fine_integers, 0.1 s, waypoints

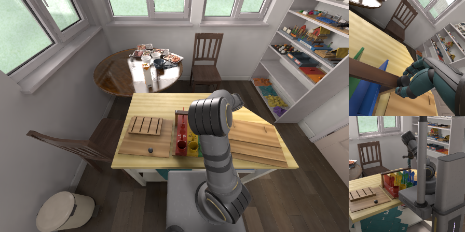R 500 -140 172, -1 1 -100, 88 -47 -1, 32, tips 13 16 105, 18 61 105, 4 61 106. Base. Head 0 52. Camera 15 160 751, 62 0 -78, 0 -100 0
50013,-14026,17224,-26879,-16078,68,3218,1326,1626,10455,1770,6093,10549,351,6114,10577,0,0,0,20,8992

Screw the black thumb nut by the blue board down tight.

50069,-14116,17413,-24353,-19740,64,3607,1336,1538,10455,1761,6327,10546,353,6438,10523,45,27,0,13,8989
